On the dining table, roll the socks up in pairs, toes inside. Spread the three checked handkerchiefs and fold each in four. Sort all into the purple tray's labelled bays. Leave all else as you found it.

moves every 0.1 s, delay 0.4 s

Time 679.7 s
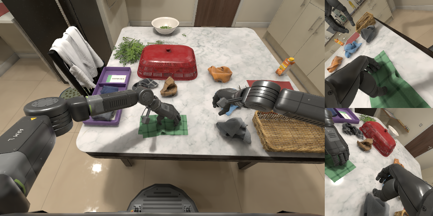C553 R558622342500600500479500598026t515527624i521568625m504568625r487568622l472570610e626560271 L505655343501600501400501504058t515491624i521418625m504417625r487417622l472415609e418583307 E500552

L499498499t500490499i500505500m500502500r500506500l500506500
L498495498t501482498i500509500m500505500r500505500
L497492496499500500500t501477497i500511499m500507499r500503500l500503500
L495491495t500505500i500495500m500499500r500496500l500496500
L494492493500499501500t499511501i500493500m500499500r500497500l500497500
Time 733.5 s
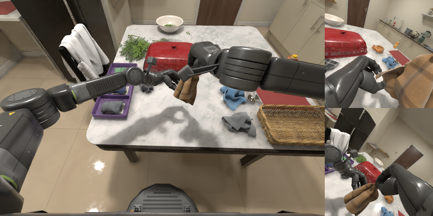C553 R522574348491591541481458589000t512550620i518559626m504552624r487550622l472552610e609553295 L520610363579552469465497406027t515474624i521432625m504431625r488432622l472430609e411576308 E500552

Lm500504501
Lt500498500m500501500r500503500l500504500
Lt501485496i500507498m500503499r500504500l500504500
Lt500499500i500501500m500501500r500502500l500502500
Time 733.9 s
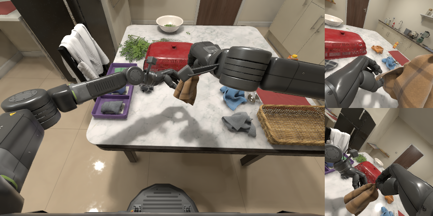C553 R522574348491591541481458589000t512550620i518559626m504552624r487550622l472552610e609553295 L520610363580552469465498407016t516466623i521436625m504434625r488436622l472434609e411576308 E500552

Lt501490497i500506499m500505499r500504500l500503500
Lt502483493i499510497m500507498l500503500
Lt503476489i499514495m500509497r500503500l500503500
Lt503480490i499513495m500507498r500503500l500503500
